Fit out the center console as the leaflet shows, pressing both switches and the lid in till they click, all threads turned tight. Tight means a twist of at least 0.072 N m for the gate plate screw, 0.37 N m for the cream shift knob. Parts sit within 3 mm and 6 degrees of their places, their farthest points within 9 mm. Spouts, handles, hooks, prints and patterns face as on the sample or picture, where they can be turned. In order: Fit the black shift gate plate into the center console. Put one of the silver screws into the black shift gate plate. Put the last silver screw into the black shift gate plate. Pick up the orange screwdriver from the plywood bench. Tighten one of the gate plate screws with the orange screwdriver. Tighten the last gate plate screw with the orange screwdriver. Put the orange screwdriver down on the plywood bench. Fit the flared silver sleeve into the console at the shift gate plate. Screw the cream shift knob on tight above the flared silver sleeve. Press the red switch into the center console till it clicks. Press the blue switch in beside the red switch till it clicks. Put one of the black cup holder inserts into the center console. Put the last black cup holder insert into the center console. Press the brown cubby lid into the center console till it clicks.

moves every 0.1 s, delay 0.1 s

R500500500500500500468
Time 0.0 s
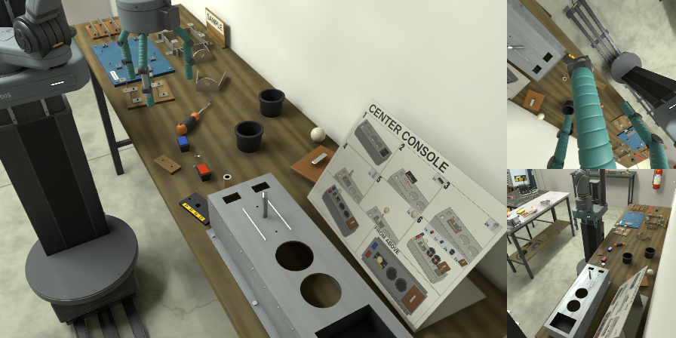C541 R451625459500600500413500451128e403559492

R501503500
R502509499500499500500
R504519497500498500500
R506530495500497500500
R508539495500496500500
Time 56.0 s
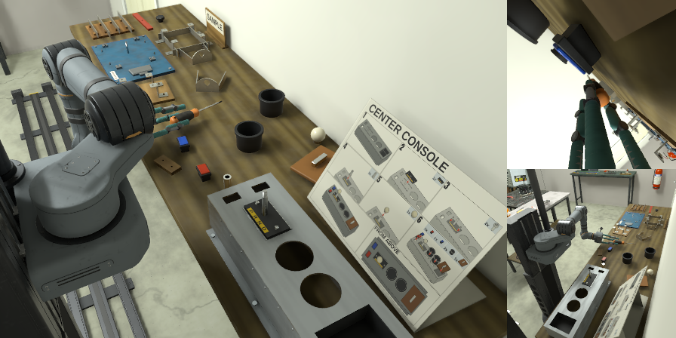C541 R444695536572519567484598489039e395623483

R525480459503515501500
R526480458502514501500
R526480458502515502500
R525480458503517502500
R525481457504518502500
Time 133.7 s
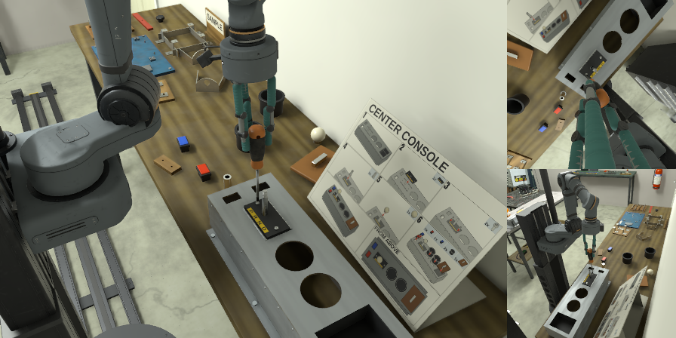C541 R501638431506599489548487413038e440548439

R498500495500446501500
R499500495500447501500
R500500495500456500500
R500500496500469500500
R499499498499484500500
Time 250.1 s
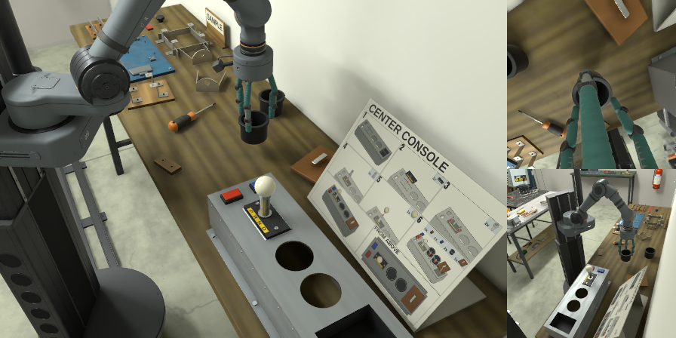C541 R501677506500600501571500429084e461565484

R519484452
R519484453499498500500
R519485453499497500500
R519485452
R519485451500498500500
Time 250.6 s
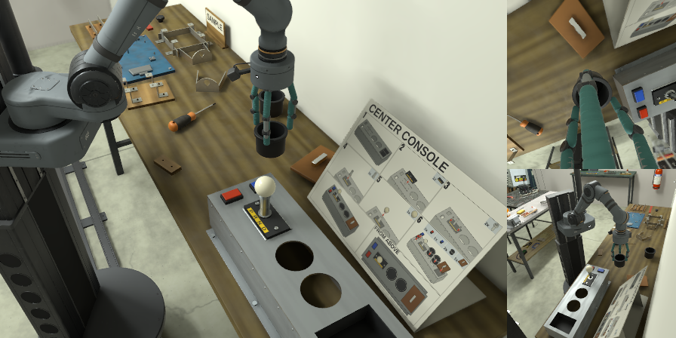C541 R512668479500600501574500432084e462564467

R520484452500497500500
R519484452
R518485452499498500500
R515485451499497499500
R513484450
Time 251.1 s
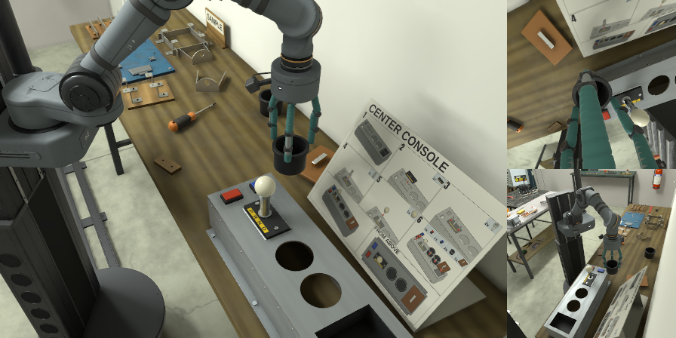C541 R522660455499600501576501435084e467568452

R509484449500498500500
R505485449500497500500
R501485449
R496485449499498500500
R491487449499497500500
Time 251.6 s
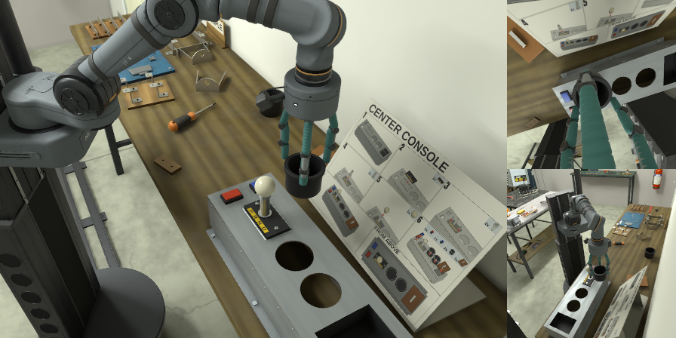C541 R527650424500600501579501439084e470574437

R488493449500497500500
R488506452500497500500
R490521457500496500500
R495533473499496500500
R498539487499496500500
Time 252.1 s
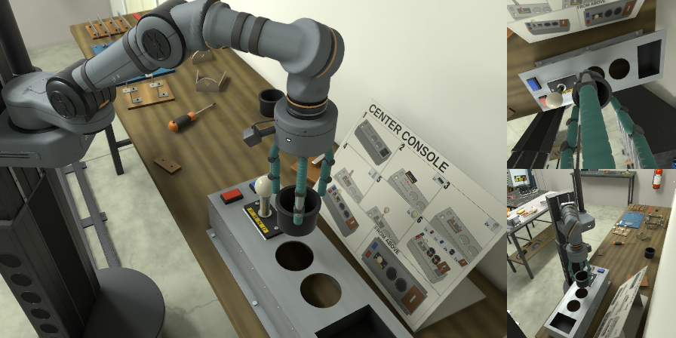C541 R522651398500600501583501444084e468580421

R500532497499497499500
R500519500499498499500
R500508501
R500502501
hold
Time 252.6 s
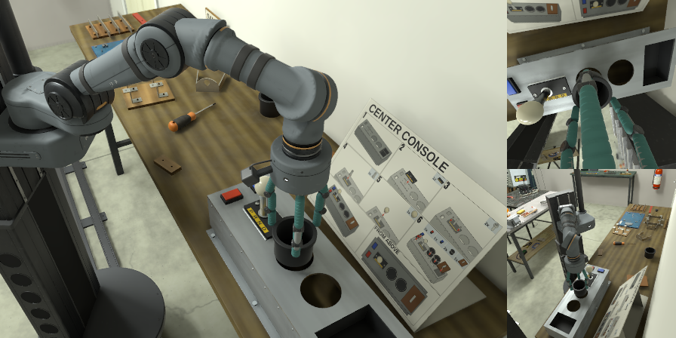C541 R521665394500600500586500448084e468582419

hold
R501503501
R503506502
R503508502
R501509501
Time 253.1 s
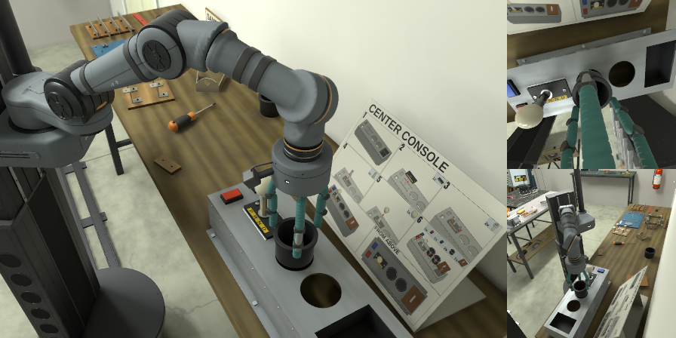C541 R522667395500600500586500448084e469582419

R500512501
R500515500
R500518500
R500520500
R500519500
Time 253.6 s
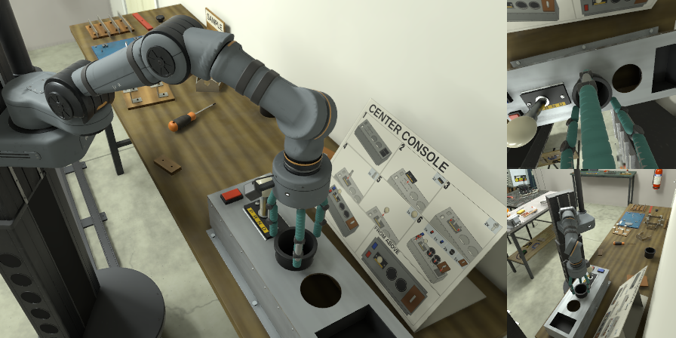C541 R522675395500600500586500448084e470585419

R500516500
R500512500
R500507500
hold
hold
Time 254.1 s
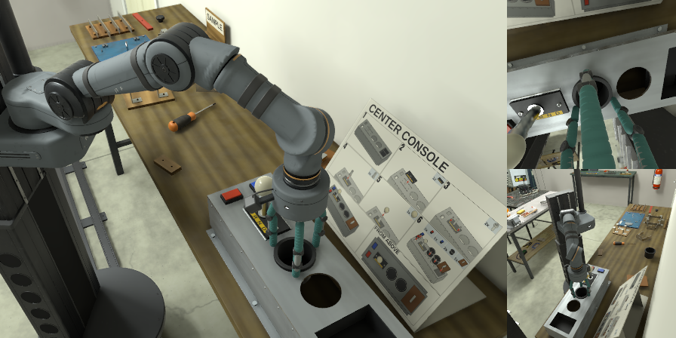C541 R522682395500600500586500448084e472587418

R500500500500500500512
hold
hold
hold
hold
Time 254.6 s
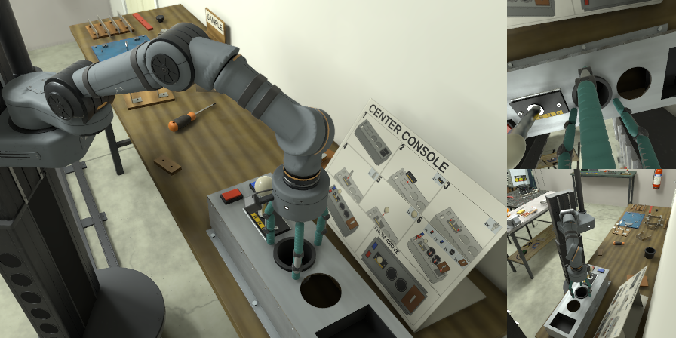C541 R522682395500600500586500448096e472587418

hold
R500494500
R500485500500500500504
R500471500
R500459500500499501500
R500451500501498501500
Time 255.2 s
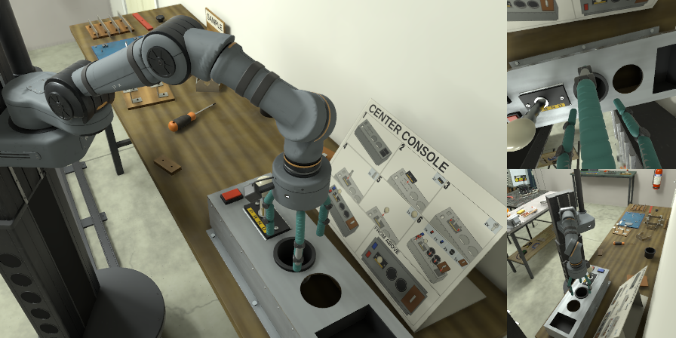C541 R522672395500600500586500449100e470585419

R500449503501497500500
R499452513500495500500
R499458526500494501500
R499474541500494501500
R498490551500495501500
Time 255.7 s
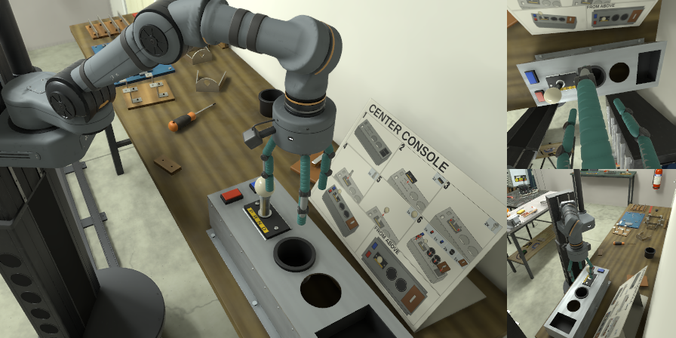C541 R522647402500600500590500456100e467578423

R497502554500496501500
R498508553500496500500
R498512552501496500500
R498513552501496501500
R498513552500497501500
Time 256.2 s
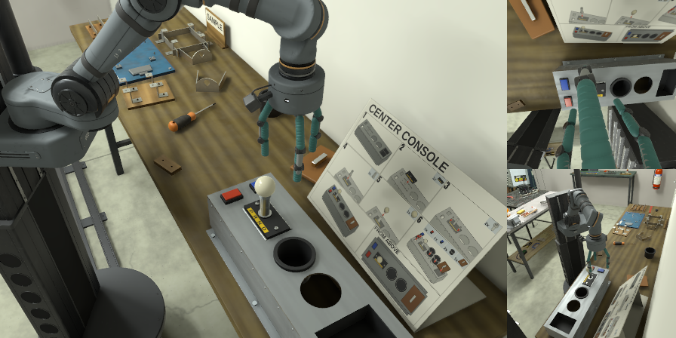C541 R520650432500600500593500463100e463567440

R498513553500497500500
R498513553501496500500
R498513552501496500500
R499513551500496500500
R498513552500496500500
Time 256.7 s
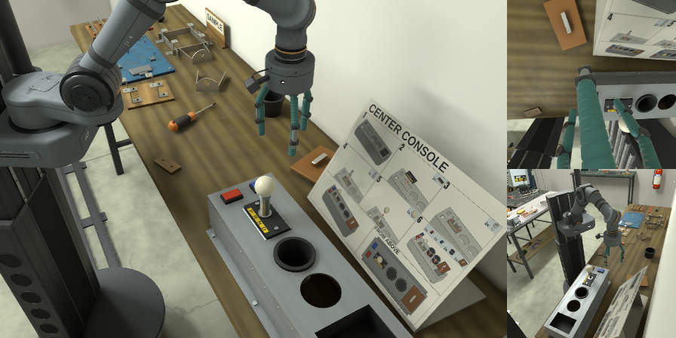C541 R519657458499600500595501469100e463565455

R498513553500496500500
R498513552501496500500
R498514552501496500500
R499513552500496499500
R498513552500496499500
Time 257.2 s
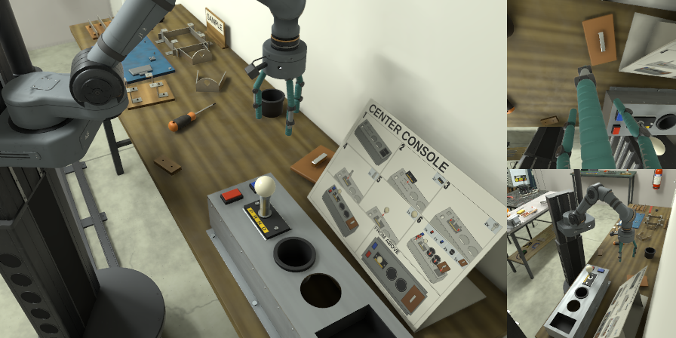C541 R518664486499600500597501476100e466567472

R498513552501496500500
R498513552501497500500
R499513552500497500500
R499513552500496500500
R498513552501496499500
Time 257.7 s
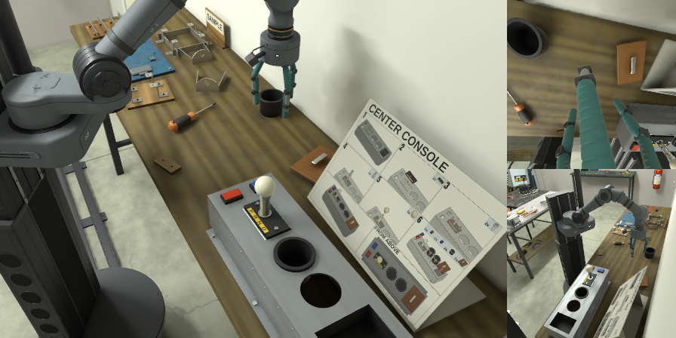C541 R516672518499600500599501483100e469574491

R498513551501496499500
R498513552501497499500
R499514552501497499500
R499515552500497500500
R499515548500496500500
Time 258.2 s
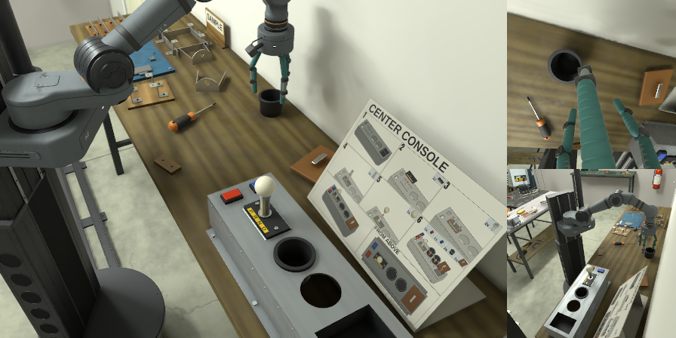C541 R515680547499600500599501490100e470586511

R499516542501496499500
R500514528501496499500
R500511514501496499500
R501506504501497499500
hold
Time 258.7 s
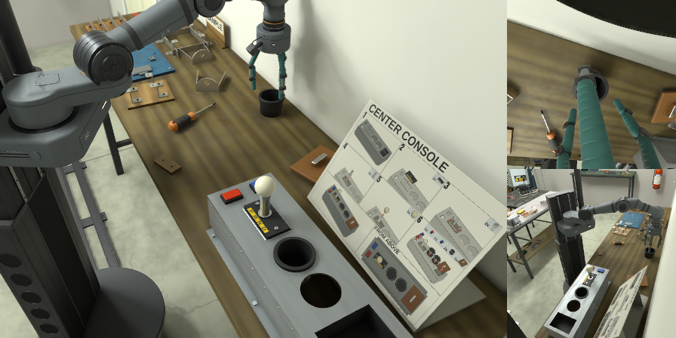C541 R514687563499600500600501497100e470600525

hold
hold
R500503501
R500507501
R500510501
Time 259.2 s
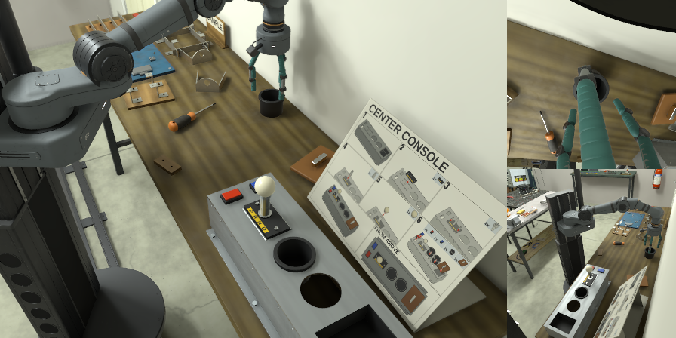C541 R514688563500600501600500498100e470601525

R500510501
R500508501
R501506500500500500481
R500504500
R500503500
